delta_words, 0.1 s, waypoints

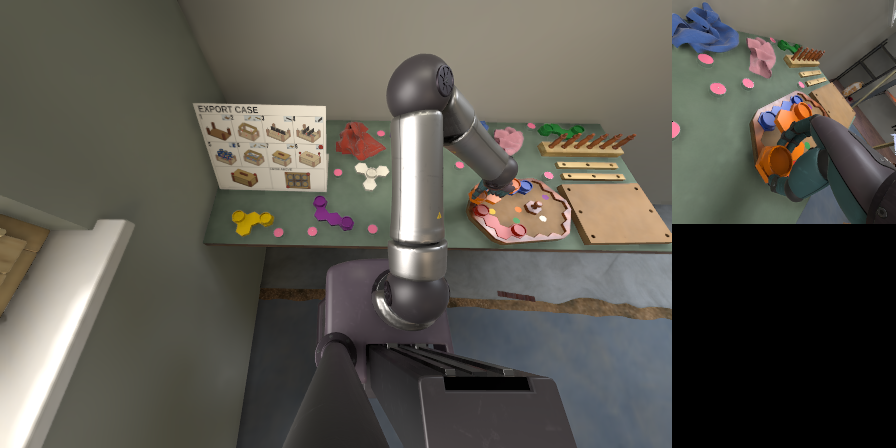R 504 665 415, 1 100 -1, 89 0 45, 39, tips 15 19 124, 24 73 125, 6 73 125, -10 43 56, -22 42 51. Base. Camera 797, 0 91 41, 100 0 0

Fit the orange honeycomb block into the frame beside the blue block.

R right 97 down 1 near 4 ccw 3 tipright 1 close 14t501518496i499491498m500491498r500500500l501498501 B500501500
